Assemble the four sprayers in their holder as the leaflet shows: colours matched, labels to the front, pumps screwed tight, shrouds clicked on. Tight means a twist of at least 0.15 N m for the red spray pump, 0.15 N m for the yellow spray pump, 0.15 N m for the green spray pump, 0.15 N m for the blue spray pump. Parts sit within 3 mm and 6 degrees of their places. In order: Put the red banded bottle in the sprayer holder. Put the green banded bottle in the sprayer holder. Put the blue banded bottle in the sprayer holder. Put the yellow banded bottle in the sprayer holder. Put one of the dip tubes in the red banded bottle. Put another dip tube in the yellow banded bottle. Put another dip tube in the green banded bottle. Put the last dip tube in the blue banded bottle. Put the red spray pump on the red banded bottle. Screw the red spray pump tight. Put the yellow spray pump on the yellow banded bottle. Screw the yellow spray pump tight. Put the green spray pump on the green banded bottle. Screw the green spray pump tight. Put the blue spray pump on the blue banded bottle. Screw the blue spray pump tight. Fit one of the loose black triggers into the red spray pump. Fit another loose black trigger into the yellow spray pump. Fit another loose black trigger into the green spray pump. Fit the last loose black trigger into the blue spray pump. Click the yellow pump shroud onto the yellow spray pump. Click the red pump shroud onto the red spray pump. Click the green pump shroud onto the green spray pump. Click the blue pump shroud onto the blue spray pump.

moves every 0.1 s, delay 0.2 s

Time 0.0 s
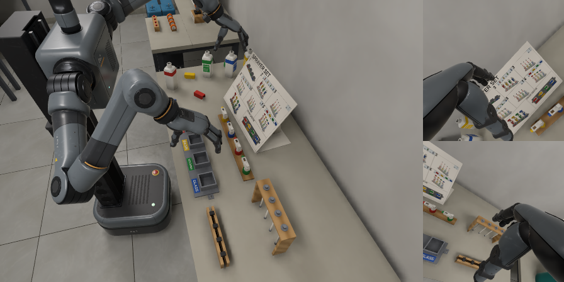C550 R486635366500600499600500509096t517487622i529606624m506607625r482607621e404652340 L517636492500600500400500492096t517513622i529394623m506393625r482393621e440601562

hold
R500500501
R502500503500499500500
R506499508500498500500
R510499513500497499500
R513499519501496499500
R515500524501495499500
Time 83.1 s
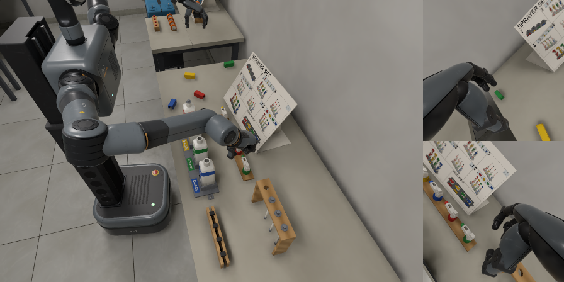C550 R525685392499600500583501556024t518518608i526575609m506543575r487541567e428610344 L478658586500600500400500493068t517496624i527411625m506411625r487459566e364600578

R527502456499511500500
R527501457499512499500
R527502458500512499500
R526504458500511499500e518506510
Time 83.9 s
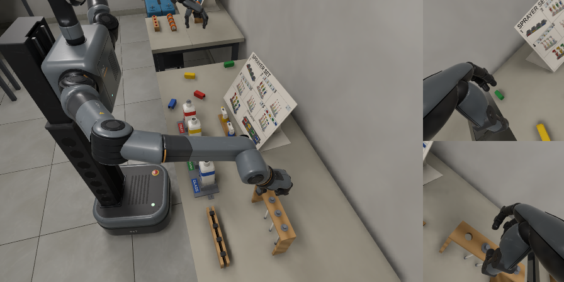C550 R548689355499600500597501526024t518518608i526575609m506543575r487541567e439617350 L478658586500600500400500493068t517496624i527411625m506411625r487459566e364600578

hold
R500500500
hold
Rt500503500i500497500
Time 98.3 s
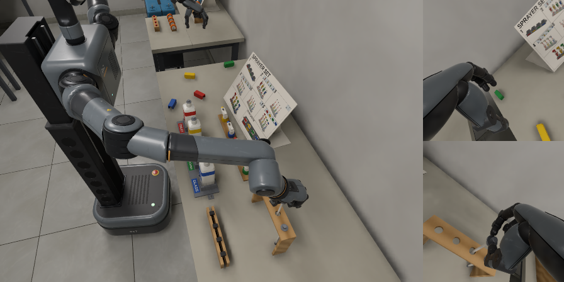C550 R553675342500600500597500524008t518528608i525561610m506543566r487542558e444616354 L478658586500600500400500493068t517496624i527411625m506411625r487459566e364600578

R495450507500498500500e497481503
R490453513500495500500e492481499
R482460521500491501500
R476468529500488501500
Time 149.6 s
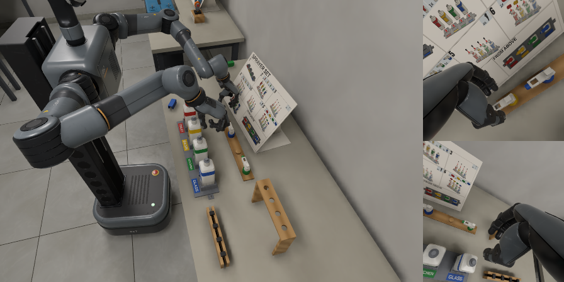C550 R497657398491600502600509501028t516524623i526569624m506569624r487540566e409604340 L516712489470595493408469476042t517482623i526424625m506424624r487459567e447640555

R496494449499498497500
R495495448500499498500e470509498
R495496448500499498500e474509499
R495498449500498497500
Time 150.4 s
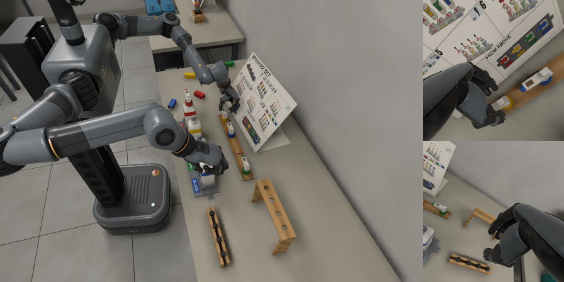C550 R494655354499600501600501507028t516524623i526569624m506569624r487540566e382610338 L517716488470595493408469476042t517482623i526424625m506424624r487459567e448643552

R500504499500500500500
hold
hold
L499504500500500501500t500497500i500504499m500502500
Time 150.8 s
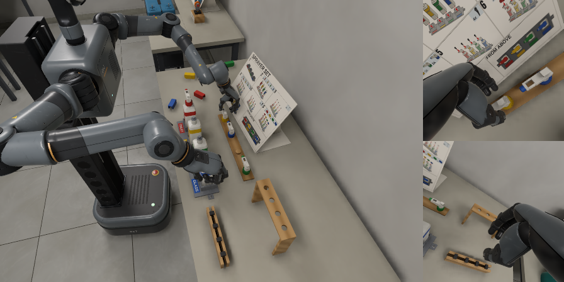C550 R494659352500600501600500507028t516524623i526569624m506569624r487540566e381610338 L517716488470595493408469476042t517482623i526424625m506424624r487459567e448643552

L499510499t500495500i499506499m500504500
L499515499t500495500i500505500m500504500
L499518500t500496500i500504500m500504500
L499516500t500496500i500503500m500504500
L500511500i500504500m500504500
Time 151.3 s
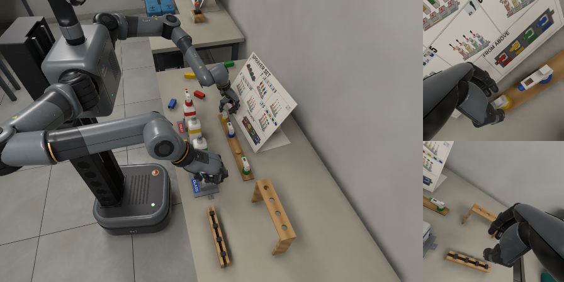C550 R494659352500600501600500507028t516524623i526569624m506569624r487540566e381610338 L517720488469595493408468476034t517479623i526429624m506427624r487459567e448645551

L500506500t500496500i500504500m500504500
Lt500496500i500504500m500504500
Lt500496500i500504500m500504500
Lt500496500i500504500m500504500
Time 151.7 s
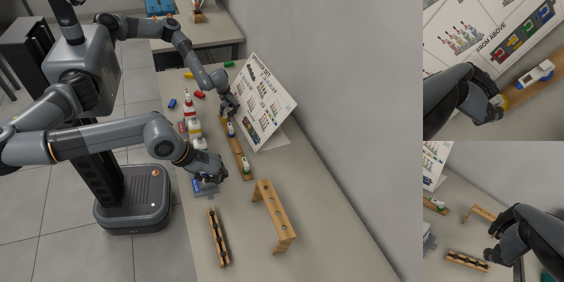C550 R494659352500600501600500507028t516524623i526569624m506569624r487540566e381610338 L517725488469595493408468476026t517475623i525433624m506432624r487459567e448648550

Lt500496500i500504500m500504500
Lt500501500i500499500m500504500
Lt500499500i500501500m500499500
Lt501488497i500505498m500504498r500500498
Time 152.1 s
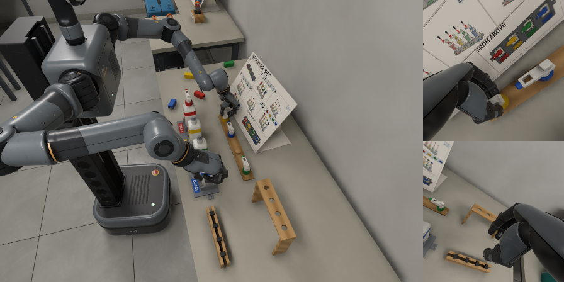C550 R494659352500600501600500507028t516524623i526569624m506569624r487540566e381610338 L517725488469595493408469476018t517471624i525437625m506436624r487459567e448648550

Lt502476492i499511496m500508496r500500497
Lt503471488i499515495m500513494
Lt503473489m500513494r500500497
Li499515495m500514494r500500497
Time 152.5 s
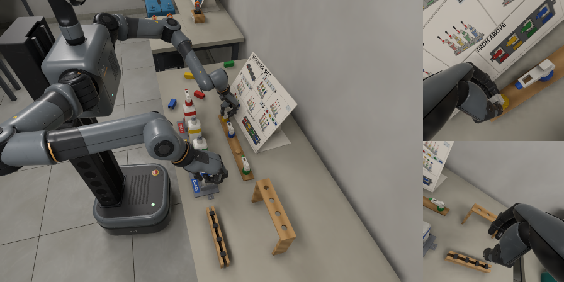C550 R494659352500600501600500507028t516524623i526569624m506569624r487540566e381610338 L517725488469595493408469476015t517469623i525438624m506437624r487459565e448648550

Lt503475490i499516494
Lr500500497
hold
L499499500
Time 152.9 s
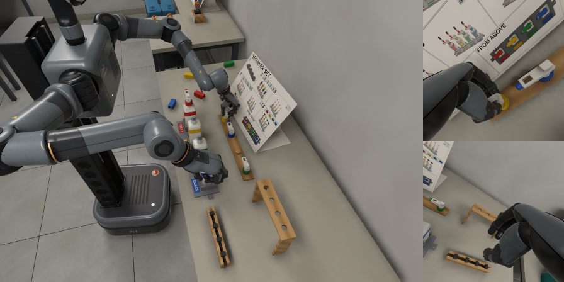C550 R494659352500600501600500507028t516524623i526569624m506569624r487540566e381610338 L517725488470595493408469476013t517467623i525438624m506437624r487459562e448648550

L499494500t504475490r500499497
L499486499e501490503
L496475497499498500500
L493466493499496501500
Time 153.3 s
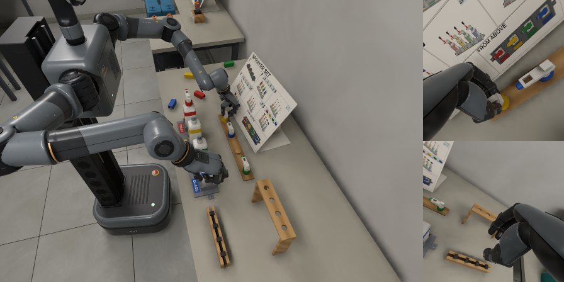C550 R494659352500600501600500507028t516524623i526569624m506569624r487540566e381610338 L517724488470595493408469476013t517467623i525438624m506437624r487459559e448647551

L487461486499494501500r500499499
L481460480499491502500
L476462475499489502500e505485496
L473464471499488502500e507485492
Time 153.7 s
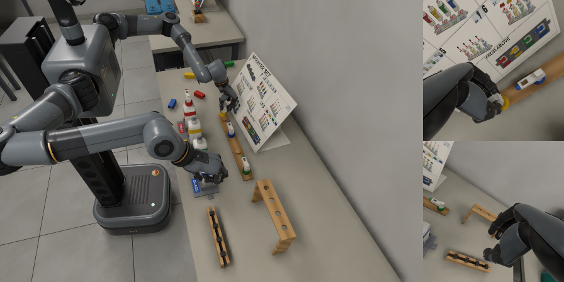C550 R494659352500600501600500507028t516524623i526569624m506569624r487540566e381610338 L513711484470595489410468471013t517467623i525438624m506438624r487458557e448641553

L472466470498488503500
L471468470498488504500
L471468469498487504500
L471468469498487504500
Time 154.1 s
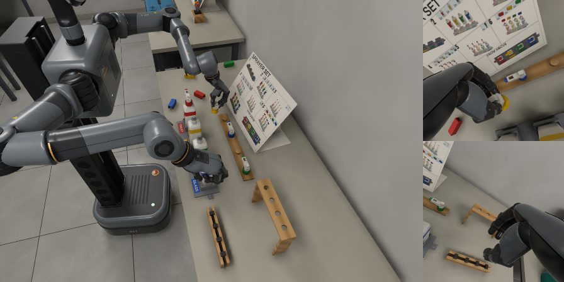C550 R494659352500600501600500507028t516524623i526569624m506569624r487540566e381610338 L502695472470593481417465457013t517467623i525438624m506438624r486457557e450636550

L471470469498487504500
L472475470498488504500
L479491478499491504500e506495485
L488506488500495503500e503499492
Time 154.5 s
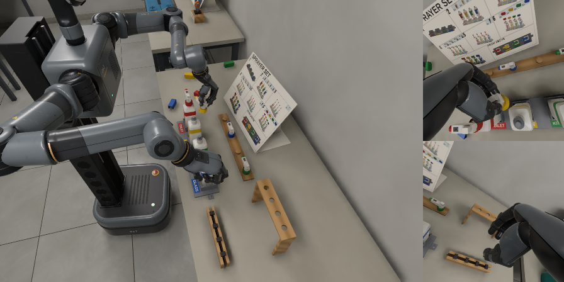C550 R494659352500600501600500507028t516524623i526569624m506569624r487540566e381610338 L489681458470591472429459443013t517467623i525438624m506438624r486457557e454632543

L496507495e501502497
Le500504499
hold
R499500500 L499500500
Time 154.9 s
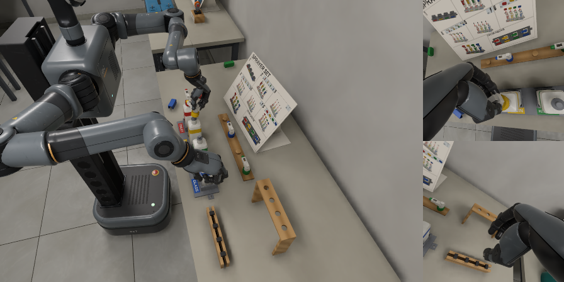C550 R494659352500600501600500507028t516524623i526569624m506569624r487540566e381611338 L483680451469590469436456437013t517467623i525438624m506438624r486457557e456632538

hold
L499501500500502500500
L499501500501504499500
L498501500501504499500
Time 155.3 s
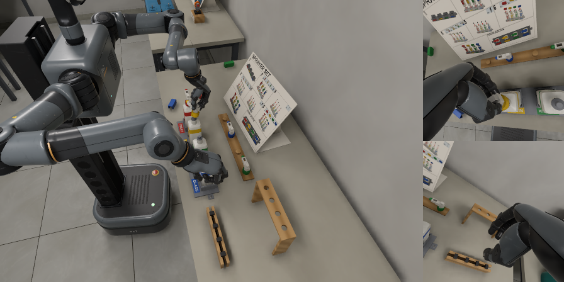C550 R494659352500600501600500507028t516524623i526569624m506569624r487540566e381610338 L482680451469590469436456437013t517467623i525438624m506438624r486457557e456632538

L498501500501504500500
L499505500501503500500
L500508499
L500509500
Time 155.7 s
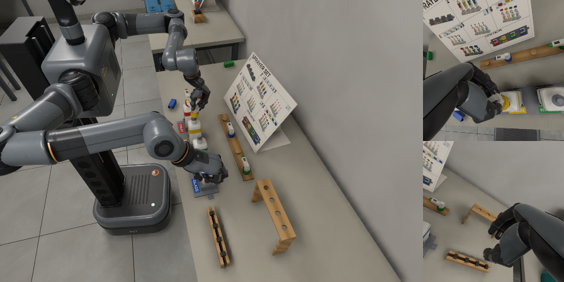C550 R494659352500600501600500507028t516524623i526569624m506569624r487540566e381610338 L482681452467590472432457440013t517467623i525438624m506438624r486457557e456632538

L499508500
L499505500
L498502499
L497500498500500498500
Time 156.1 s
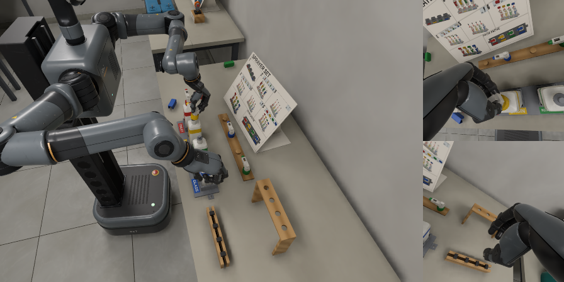C550 R494659352500600501600500507028t516524623i526569624m506569624r487540566e381610338 L482685451467590473432457441013t517467623i525438624m506438624r486457557e456634538

L496500497502500497500
L496500496504500495500
L496501496506500493500e504484490
L496502497507500492500e505478487
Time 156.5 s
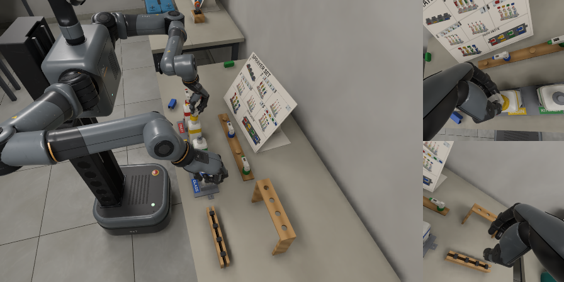C550 R494659352500600501600500507028t516524623i526569624m506569624r487540566e381610338 L481685451470592474431460440013t517467623i525438624m506438624r486457557e456634537

L497502498508500492500e504483486
L497502498506500493500
L498502499504500495500e502490492
Re500502500 L499502500502500497500e501487494
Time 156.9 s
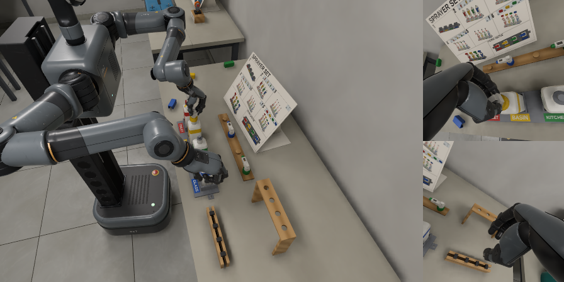C550 R494659351500600501600500507028t516524623i526569624m506569624r487540566e381610338 L480686449480597484427474437013t517467623i525438624m506438624r486457557e458627532

L500502500e500489496
hold
hold
hold
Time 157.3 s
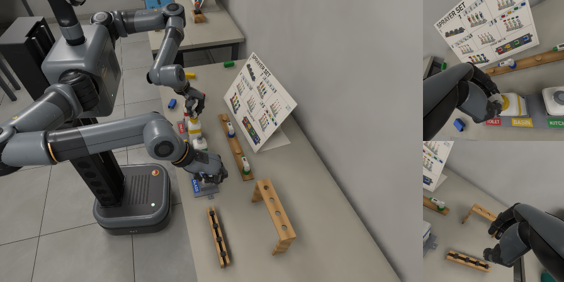C550 R494659352500600501600500507028t516524623i526569624m506569624r487540566e381610338 L479687449486598487426481436013t517467623i525438624m506438624r486457557e458623529

hold
L500502500500510500500
L500502500500521500500
L500502500500533501500
